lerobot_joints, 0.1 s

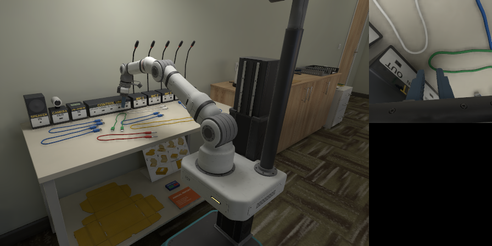R joints 89 59 44 9 72 -61, 110 -752 859, 15 -9 -98, 50 87 0, 20. Torso joints 385. Base. Camera 662 507 1301, -60 -70 -38, -77 63 3
{"j1.pos": 88.7, "j2.pos": 59.4, "j3.pos": 43.9, "j4.pos": 9.0, "j5.pos": 71.5, "j6.pos": -61.2, "grip.pos": 18, "t1.pos": 385.4, "forward.pos": 0.0, "left.pos": 0.0, "turn_left.pos": 0.0}

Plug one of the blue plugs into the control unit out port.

{"j1.pos": 88.7, "j2.pos": 59.2, "j3.pos": 44.6, "j4.pos": 8.9, "j5.pos": 70.8, "j6.pos": -59.7, "grip.pos": 21, "t1.pos": 385.4, "forward.pos": 0.1, "left.pos": 0.0, "turn_left.pos": 0.0}
